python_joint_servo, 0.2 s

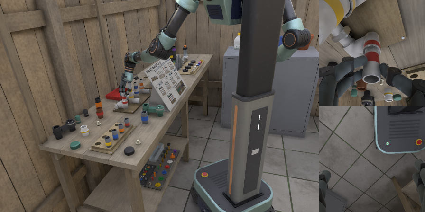R joints -40 0 92 0 -52 -90, 116 -239 749, 0 1 -100, 0 100 1, 126, tips 0 -75 146, 12 74 147, -12 74 147. L joints 13 28 61 4 -80 7, 423 554 892, -12 38 -92, -96 -27 1, 16, tips 0 18 143, 12 -15 145, -12 -15 145. Torso joints 919. Base. Camera -944 830 1451, 84 -32 -43, -39 -92 -8
right.servo_j([-0.692, -0.003, 1.598, -0.001, -0.904, -1.574])
right.gripper.move(0.126)
right.move_thumb(0.000, -0.075, 0.146)
right.move_index(0.012, 0.074, 0.147)
right.move_middle(-0.012, 0.074, 0.147)
left.servo_j([0.230, 0.482, 1.066, 0.072, -1.402, 0.122])
left.gripper.move(0.016)
left.move_thumb(0.000, 0.018, 0.143)
left.move_index(0.012, -0.015, 0.145)
left.move_middle(-0.012, -0.015, 0.145)
torso.move(0.919)
base.move(0.000, 0.000, 0.000)

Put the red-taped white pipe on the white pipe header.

right.servo_j([-0.691, -0.013, 1.607, -0.015, -0.918, -1.572])
left.servo_j([0.255, 0.465, 0.975, 0.069, -1.343, 0.109])
left.gripper.move(0.002)
left.move_thumb(0.000, -0.013, 0.126)
left.move_index(0.012, 0.011, 0.133)
left.move_middle(-0.012, 0.010, 0.133)
torso.move(0.917)
